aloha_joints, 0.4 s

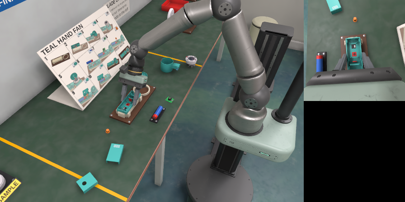R joints 94 24 18 107 29 48 -98, 230 -479 46, 48 0 -88, 0 -100 0, 46. Torso joints 466. Base. Camera 880 -61 775, -65 -31 -69, -43 90 0
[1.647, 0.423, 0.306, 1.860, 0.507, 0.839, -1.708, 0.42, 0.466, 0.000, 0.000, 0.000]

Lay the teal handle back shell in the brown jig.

[1.649, 0.424, 0.307, 1.861, 0.510, 0.838, -1.711, 0.54, 0.466, 0.000, 0.000, 0.000]
